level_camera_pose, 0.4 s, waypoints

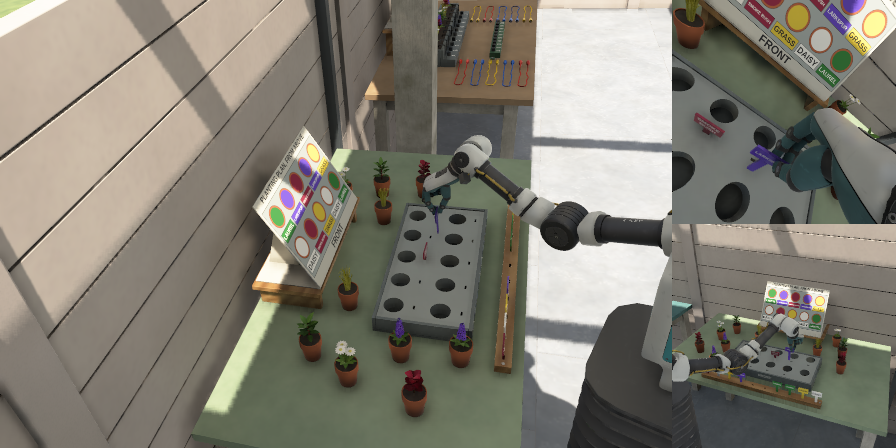R 197 1059 1410, 2 100 -1, -97 2 26, 0, tips 15 39 124, 23 53 125, 6 53 124, -10 42 56, -22 42 51. Base. Camera 1161, -6 61 79, 100 9 0
R549765602502600499403502526000t500500500i500500500m500500500r500500500l500500500 B500500500

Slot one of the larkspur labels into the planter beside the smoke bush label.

R544768606500600501404500527000t502520492i498491496m500492496r500502499l501499501
